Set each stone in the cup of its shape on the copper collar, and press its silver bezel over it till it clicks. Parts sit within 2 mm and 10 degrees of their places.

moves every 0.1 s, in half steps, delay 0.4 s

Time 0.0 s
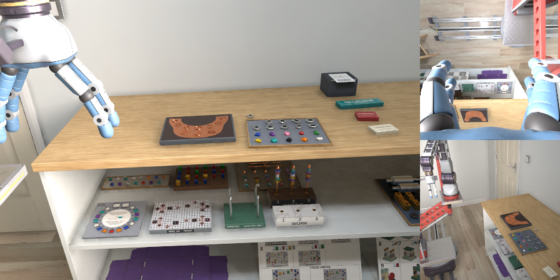C527 R443552364500600500400500500126t518426647i518574647m482574647r482426647e366448400

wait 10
B500497500
B500491500
B500482500
B500472500
B500463500
B500455500
B500448500
B500443500
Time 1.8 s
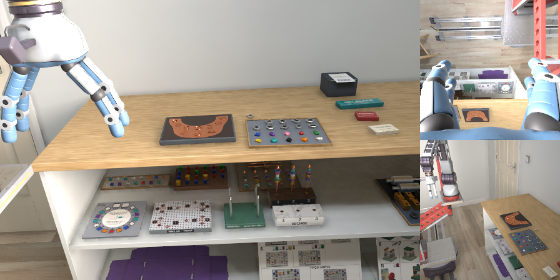C527 R449552364500600500400500500126t518426647i518574647m482574647r482426647e370448400

B499439500
B499435500
B500432500
B500431500
B500432500
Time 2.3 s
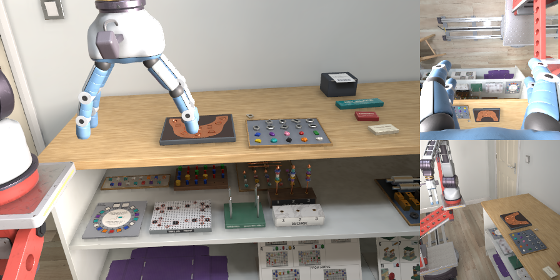C527 R476552364500600500400500500126t518426647i518574647m482574647r482426647e396448400

B500434500
B500437500
B500441500
B500446500
B500452500
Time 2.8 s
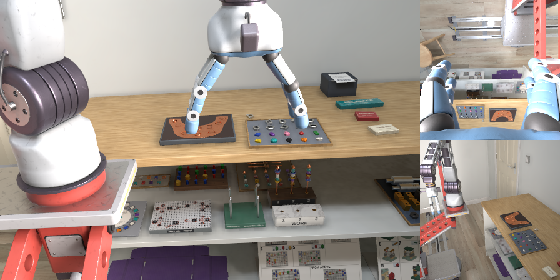C527 R517552364500600500400500500126t518426647i518574647m482574647r482426647e440448401

B500459500
B500467500
B500476500
B500485500
hold
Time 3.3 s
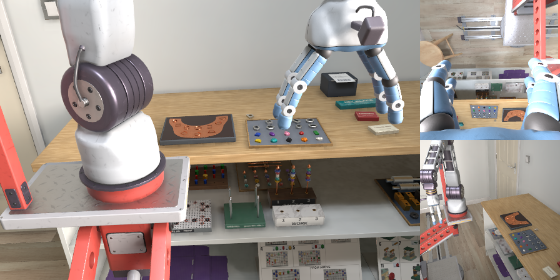C527 R543552364500600500400500500126t518426647i518574647m482574647r482426647e464448401

hold
hold
hold
hold
R508502525500476500500t500503500i500497500m500497500r500503500
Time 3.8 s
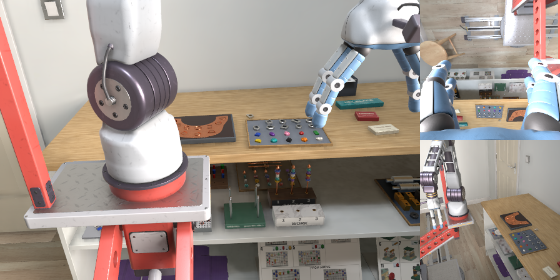C527 R553552365500600500400500500126t518426647i518574647m482574647r482426647e476448401

R518504551500450500500t500507500i500493500m500493500r500507500
R524506575498430499500t500510500i500491500m500491500r500509500
R527506590498416499500t500510500i500490500m500490500r500510500
R530506602498408499500t500509500i500490500m500490500r500510500
R530506602497408497500t500506500i500489500m500489500r500511500
R526506605499408496500t500505500i500489500m500489500r500511500
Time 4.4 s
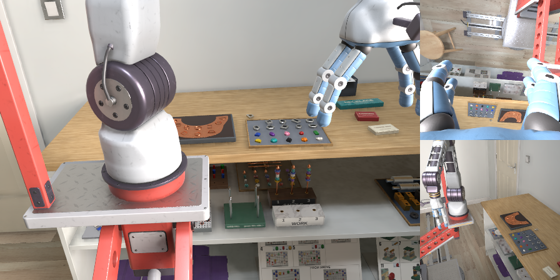C527 R555552372500600499403500475121t518432647i518568647m482568647r482432647e476448403

R523506606499408496500t500505500i500489500m500489500r500511500
R523508606501408496500t500507500i500489498m500489498r500511498
R521506606503408493500t500508499i500489493m500489493r500511493
R517506607503406493500t500508499i500489489m500489489r500511489
R514506606503406493500t500508497i500490487m500490487r500510487
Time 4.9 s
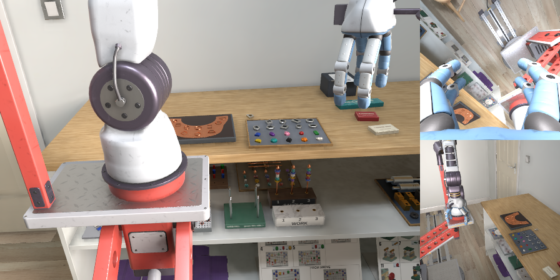C527 R563554400503600497457499410092t518444647i518552647m482552647r482448647e478448407

R514506604505408495500t500509493i500491490m500491490r500509490
R512506604507408494500t500509490i500491494m500491494r500509494
R510506603507408494500t500509488i500490498m500490498r500510498
R509506599509408496500t500509491i500495500m500495500r500505500
R506506597510408498500t500509495i500495500m500495500r500505500
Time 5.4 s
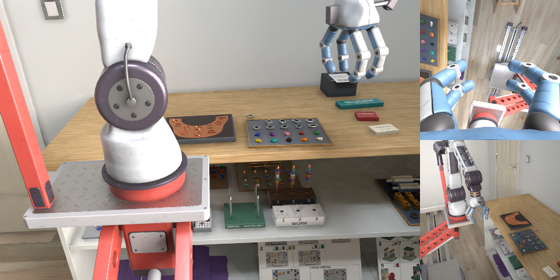C527 R568556426508600502534499406064t518455646i518535636m482535636r482465636e481449411

R506506595510408498500t500507498i500496500m500496500r500504500
R508506595510408500500t500506500r500504500
R509506590510408500500t500505500
R508508588511406502500t500502500
R508506586511406504500t500504499i500495498m500495498r500505498
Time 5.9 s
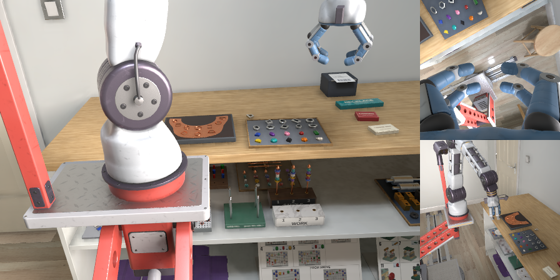C527 R571557454505599514594500466037t518471631i518524631m482524631r482476631e489451417

R510508586510408506500t500501500i500499500m500499500r500500499
R511506584508408508500t500501500i500499500m500499500r500501500
R513508583506408509500t500501500i500502501m500502501r500498501
R515508581506410509500
R514506569504424507500t500501500
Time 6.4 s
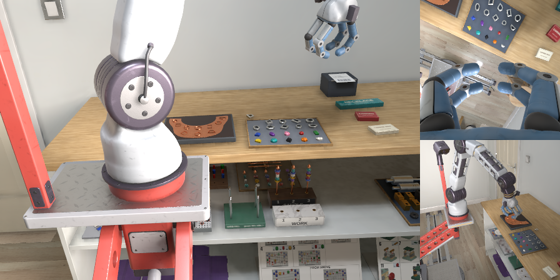C527 R573559479488597520586500552026t518478630i518520630m482520630r482481630e504458429

R512504553502442508500
R506502527501468504500
hold
R500498500502500500500
hold
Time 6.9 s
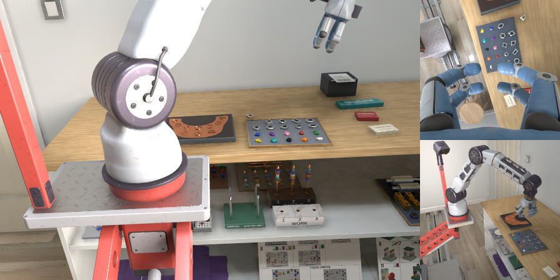C527 R576560502467594504514501599024t518480630i518520631m482520631r482480630e523477450

hold
R500504500
R500514502e499512504
R500526502e497524507
R499536502e496530509
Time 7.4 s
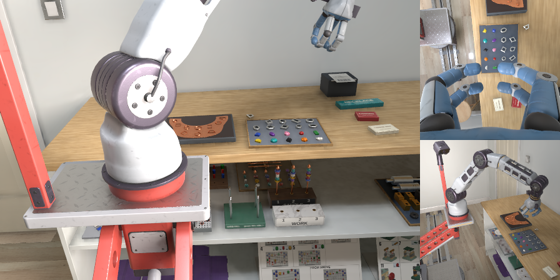C527 R577561504466594502505500600024t518480630i518520631m482520631r482480630e523478451

R500540500e498532509
R500550502e500536510
R500550500e500536510
R500544500e498534509
R500538500e497534507
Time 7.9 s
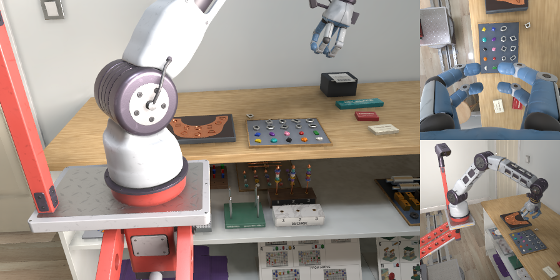C527 R577566504466594502505500600024t518480630i518520631m482520631r482480630e523482452

R500540500e497536507
R500542498e497538507
R501544498e499538506
R500540500e499536504
R500538500e497536505
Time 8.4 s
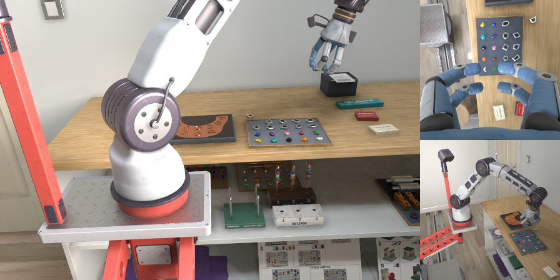C527 R577580505466594502505500600024t518480630i518520631m482520631r482480630e522494455

R500540498e497538505
R500546498e499540504
R500542500e499540504
R500542500e499540504
R500542498e499540502
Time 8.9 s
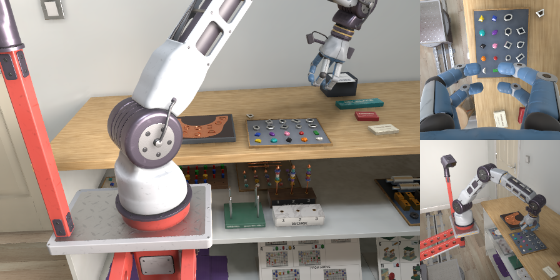C527 R577591504466594502505500600024t518480630i518520631m482520631r482480630e522504456

R501542498e499540502
R502540500e500540502
R500542500e500540502
R500542498e499540502
R500540498e498540500
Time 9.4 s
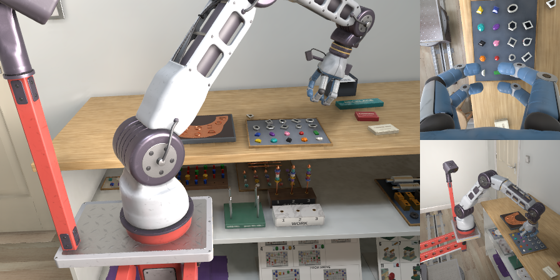C527 R577603504466594502505500600024t518480630i518520631m482520631r482480630e522515457

R500534500e498540500
R500526500e498534499
R500514500e498522500
hold
hold
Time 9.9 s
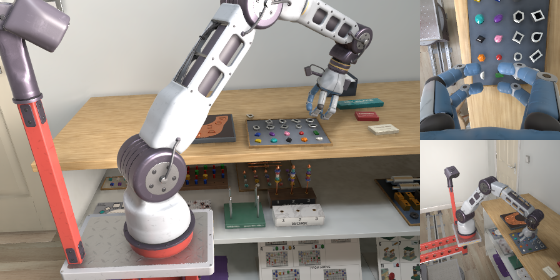C527 R577614504466594502505500600024t518480630i518520631m482520631r482480630e522524457

R500502500
hold
hold
R498522490
R497542478
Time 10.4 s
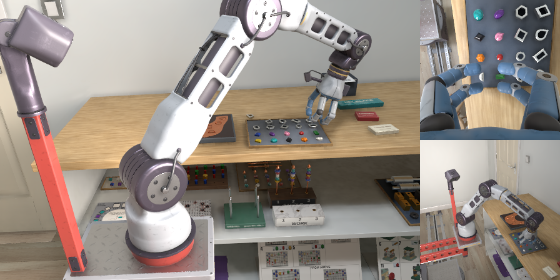C527 R577617504466594502505500600024t518480630i518520631m482520631r482480630e521529457

R498550474498502500500
R497546476
R499528486
R501508494
hold
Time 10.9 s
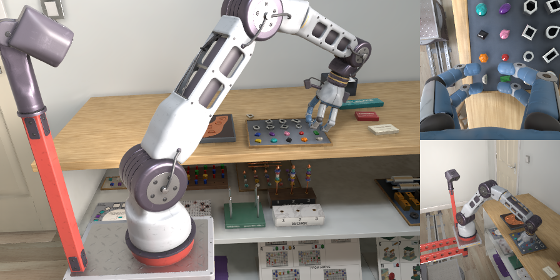C527 R577623501466594502505500600024t518480630i518520631m482520631r482480630e522529456

hold
R500510500500502500500t500502500i500498500m500498500r500502500
R498518500t500505500i500495500m500495500r500505500
R500514500t500505500
Rt500504500i500495500m500495500r500505500
